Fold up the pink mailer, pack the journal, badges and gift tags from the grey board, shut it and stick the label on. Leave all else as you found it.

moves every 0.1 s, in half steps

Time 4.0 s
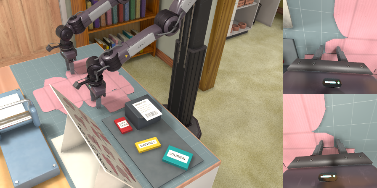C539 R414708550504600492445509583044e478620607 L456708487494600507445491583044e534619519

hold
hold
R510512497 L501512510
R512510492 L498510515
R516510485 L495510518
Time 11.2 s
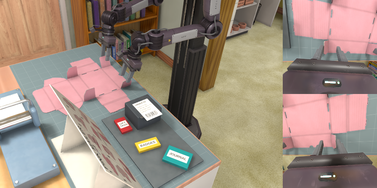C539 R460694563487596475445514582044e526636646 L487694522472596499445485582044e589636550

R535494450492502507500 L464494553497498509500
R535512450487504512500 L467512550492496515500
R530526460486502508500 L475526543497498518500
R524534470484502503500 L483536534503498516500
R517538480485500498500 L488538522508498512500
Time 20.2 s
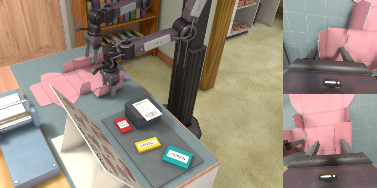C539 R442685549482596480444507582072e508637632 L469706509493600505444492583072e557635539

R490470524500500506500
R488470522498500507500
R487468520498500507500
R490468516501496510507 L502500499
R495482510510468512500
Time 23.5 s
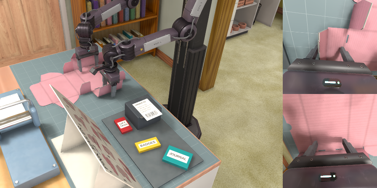C539 R438705554502600495418498443084e490632624 L470706509493600505444492583072e557635539

R503518503 L499502511503498497500
R503512503 L494506516505498496500
R503514503 L493506517503502497500
R503518503 L492504515500506500500
R503520503 L493498512490506503500
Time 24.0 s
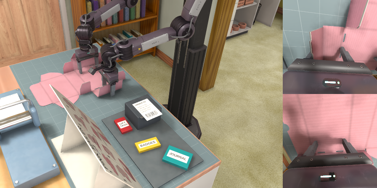C539 R438708554503600496418500443084e488631623 L468707512495600507445492583072e554634539

L494492508481502508500
L493486506480498516500
L492476509482498524500
L489462514492496523500
L486454517503492518500
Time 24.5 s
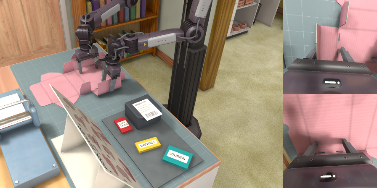C539 R438708554503600496418500443084e488631623 L467701515479597492445495583072e565636538

L478450525508494512500
L471454536509498508500
L461466551502500499500
L458482556494500493500
L474496537492500494500
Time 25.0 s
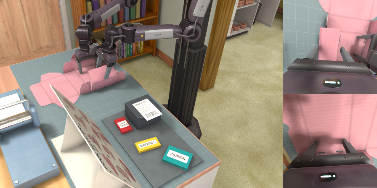C539 R438708554503600496418500443084e488631623 L459691525476597493443492581072e562636539

L491502513
hold
L500502500502502501500
hold
hold
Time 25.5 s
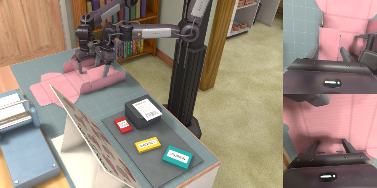C539 R438708554503600496418500443084e488631623 L458691527476597491443493582072e561636538

L516494476494500502500
R503516503 L532482455487500504500
R503500503497500497500 L534452454484500509500
R503482503494500495500 L525428472484500511500
R501470504490500495500 L497440511490500507500
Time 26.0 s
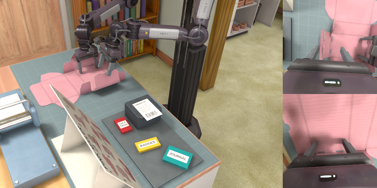C539 R438707554505600494418501443084e489632623 L464681518471594481443499582072e571636530

R502464506488500493500 L471470548496498501493
R500468508488500493500 L457504559507498488500
R500470506489500491500 L460536554517500472490
R497470505489500491500 L474566537517502472500
R497472503489500493500 L490588516513500480500
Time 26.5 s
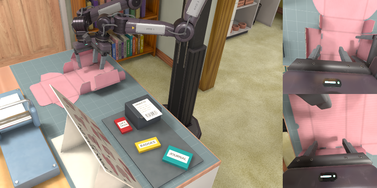C539 R437698555512598483418500443084e495632619 L454686530485598487443502582062e554634536

R502482501 L503600503507500489500
L506596500
R504498501500500500500 L506570498
R500500506 L504538499
R485500525507500504500 L502520499e491496492
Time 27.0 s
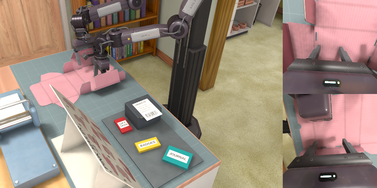C539 R438696555514597480418500443084e496632617 L455707531490599491443502582062e549632539

R468500547516500510500 L502514499
R462500555517500514500 L504514499
R461502558516500512500 L504514499
R461502558518500511500
R463500551516500512500
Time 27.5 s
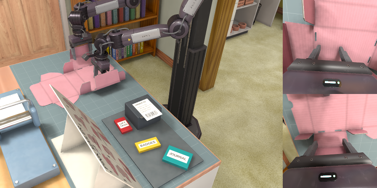C539 R429696569504600494418500443084e490632625 L454708531489599492443501582062e548632538

R478500530511502507500
R494498508503502503500
R512484484496500507500
R524468468492498515507
R531462466489498520500
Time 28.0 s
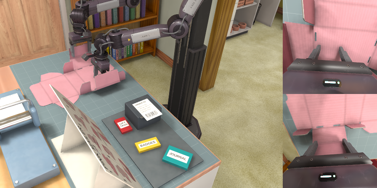C539 R427693571494600497418493443084e492634630 L454708531489599492443500582062e548632538

R538464472490500522523
R548468488489500520500
R559474508491500517500
R567490528493500512500
R566508541495500506500
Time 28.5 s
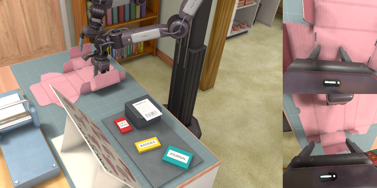C539 R442685570476596488421474444107e501636648 L454708531489599492443500582062e548632538

R542530527499500498500
R511542509503500495500
R498530501503500495500
hold
R501500498
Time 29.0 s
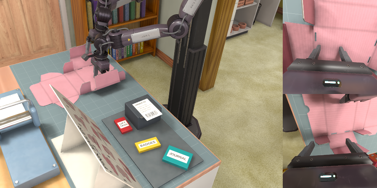C539 R447692574478597489420476444107e501634655 L454708531489599492443500583062e548632538

hold
R498500501 L504514499
R493500496 L504522499
R487500491 L504530499
R484496490501498502500
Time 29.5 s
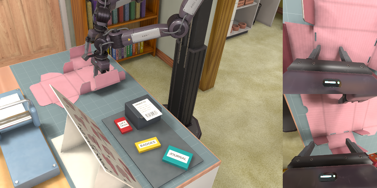C539 R445692573478597489421476444107e500635653 L454708531488599492443500583062e548631538

R482490489499498502500
R479486485
R473482479
R464482471
R453486462
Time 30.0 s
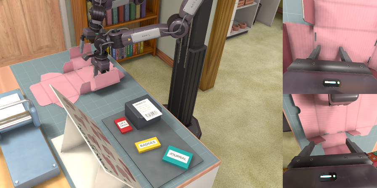C539 R439687568478597488421475444107e498635646 L454708531488599492443500583062e547631538

R438496452499502502500
R427510445
R425532445
R429546452500500500500
R446528474507500489500
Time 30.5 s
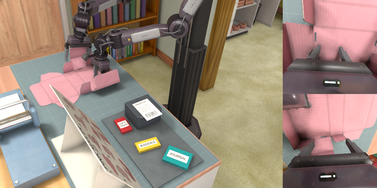C539 R421693555480597491420478444107e481630633 L454708531489599492443500583062e547631538

R466500489513502480500
R484502494517502474500
R493518496518500476500
R497514497511500486500
R498504501503500495500
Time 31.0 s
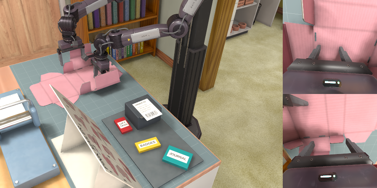C539 R418695553498600503418500443107e473621615 L454708531489599492444500583062e547631539

hold
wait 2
R498502501
hold
R496504499
R494504500
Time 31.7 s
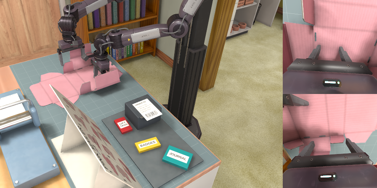C539 R418695554498600503418500443107e473621615 L454708531489599492444500583062e547631538

R496502499
hold
hold
R506504505501500498500
R511506509503500497500
